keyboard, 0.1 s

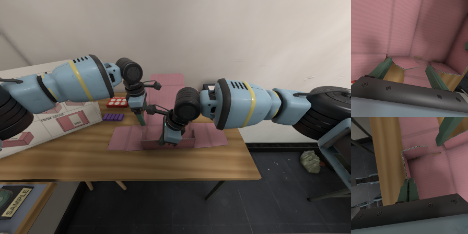R -54 391 249, -42 91 1, -4 -3 100, 3. L -144 380 383, 6 100 -1, 5 -1 -100, 89. Base. Head -1 46. Camera 456, 0 72 70, 100 0 0

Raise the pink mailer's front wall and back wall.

R> x3 L> d1 r5 s15 k1 x11
